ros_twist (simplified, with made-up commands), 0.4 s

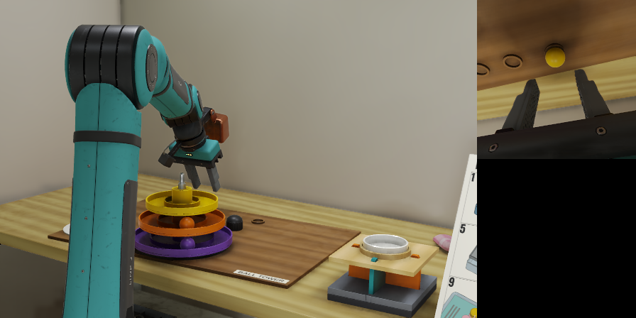R 631 541 88, 43 18 -89, -39 92 1, 44. Camera -343 -861 507, 59 78 -21, 80 -61 1

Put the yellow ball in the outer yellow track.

twist: {linear: {x: 0.028, y: 0.014, z: -0.089}, angular: {x: 0.00, y: 0.00, z: 0.00}}
gripper: {position: 0.044}
